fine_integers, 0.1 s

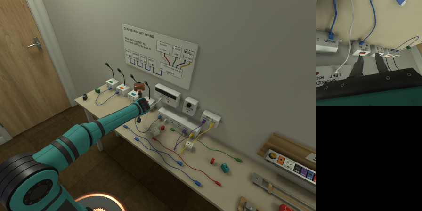R 653 290 158, 41 60 -68, -83 55 -2, 35. Base. Camera 180 -367 880, 53 54 -65, 74 -67 5
65300,28996,15846,-11319,20851,4690,3492,0,0,0

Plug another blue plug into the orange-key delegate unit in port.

61480,29803,13313,-13833,19663,5893,3492,18,2,-2
